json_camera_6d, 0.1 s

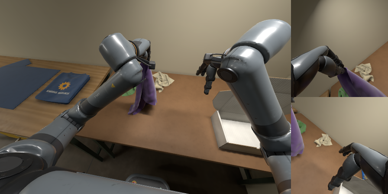R 246 -67 445, 0 66 75, 15 -74 65, 96, tips 17 -13 122, 29 106 123, 6 107 125, -18 107 121. L 3 -166 472, 16 22 96, -27 95 -17, 0, tips 17 -36 125, 24 -51 125, 6 -51 126, -13 -47 121. Base. Head 9 49. Camera 625, 0 -66 -75
{"right": {"position": [0.246, -0.067, 0.445], "rotation": [-0.989, -0.113, 0.099, 0.150, -0.744, 0.651], "gripper": 0.096, "thumb": [0.017, -0.013, 0.122], "index": [0.029, 0.106, 0.123], "middle": [0.006, 0.107, 0.125], "ring": [-0.018, 0.107, 0.121]}, "left": {"position": [0.003, -0.166, 0.472], "rotation": [0.949, 0.235, -0.212, -0.274, 0.946, -0.175], "gripper": 0.000, "thumb": [0.017, -0.036, 0.125], "index": [0.024, -0.051, 0.125], "middle": [0.006, -0.051, 0.126], "ring": [-0.013, -0.047, 0.121]}, "base": [0.000, 0.000, 0.000], "head": [0.151, 0.852]}

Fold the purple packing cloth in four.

{"right": {"position": [0.246, -0.067, 0.445], "rotation": [-0.989, -0.113, 0.099, 0.150, -0.744, 0.651], "gripper": 0.096, "thumb": [0.017, -0.013, 0.122], "index": [0.029, 0.106, 0.124], "middle": [0.006, 0.107, 0.125], "ring": [-0.018, 0.107, 0.121]}, "left": {"position": [0.003, -0.166, 0.472], "rotation": [0.948, 0.236, -0.212, -0.274, 0.946, -0.175], "gripper": 0.001, "thumb": [0.021, -0.070, 0.110], "index": [0.023, -0.034, 0.117], "middle": [0.006, -0.040, 0.120], "ring": [-0.012, -0.047, 0.121]}, "base": [0.000, 0.000, 0.000], "head": [0.151, 0.852]}
